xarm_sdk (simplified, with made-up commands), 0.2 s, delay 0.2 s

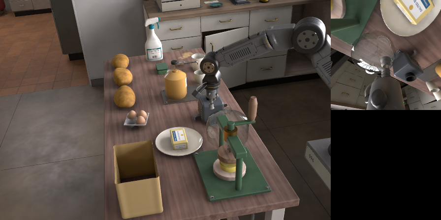R 511 -282 152, 1 0 -100, 78 -62 1, 40. Camera 808 885 908, -8 -84 -53, -99 14 -8
arm.set_servo_cartesian([511.3, -281.8, 151.6, 179.6, 0.0, 51.4])
arm.set_gripper_position(850)

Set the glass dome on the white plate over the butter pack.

arm.set_servo_cartesian([447.9, -276.9, 173.4, 180.1, 0.0, 51.8])
